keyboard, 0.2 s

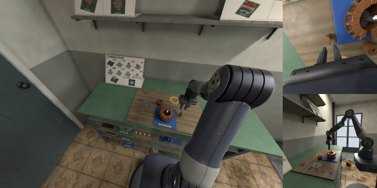R 321 596 427, -1 100 0, -99 -1 14, 22. Base. Camera 690, 0 72 70, 100 0 0

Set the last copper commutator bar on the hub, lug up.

> f10 l1
